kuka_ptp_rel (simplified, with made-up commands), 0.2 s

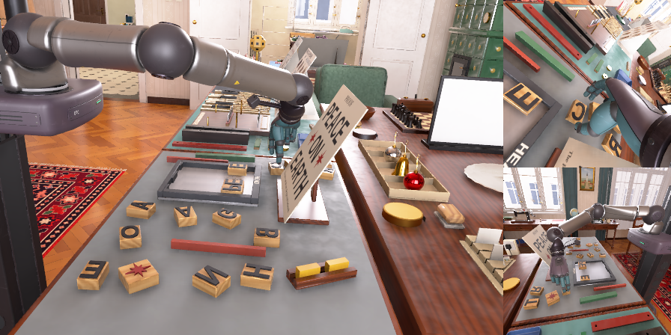R joints 22 88 72 63 -43 59 -74, 614 194 53, 0 0 -100, -15 99 0, 59, tips 15 10 124, 24 84 126, 6 84 126, -10 40 66, -22 40 59. Torso joints 728. Base. Camera 579 -901 434, -3 93 -36, 100 5 5

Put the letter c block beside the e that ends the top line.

PTP_REL {A1 -0.23, A2 1.19, A3 -0.61, A4 -0.63, A5 -0.20, A6 -0.68, A7 -0.90}
GRIP(58.9)
